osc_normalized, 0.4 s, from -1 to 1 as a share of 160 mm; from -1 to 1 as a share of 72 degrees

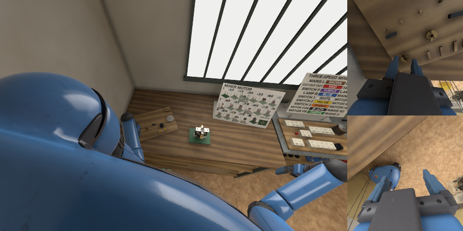R 452 -441 202, 0 0 -100, 0 -100 0, 94. L 287 467 46, 0 0 -100, 24 -97 0, 36. Base. Head 30 58. Camera 90 34 922, 46 27 -85, 50 -87 0

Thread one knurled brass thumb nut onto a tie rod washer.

[0.000, 0.000, 0.000, 0.000, 0.000, 0.000, -1.00, -0.001, 0.000, -0.089, 0.000, 0.000, 0.000, 0.24, 0.000, 0.000, 0.000, 0.000, 0.000]
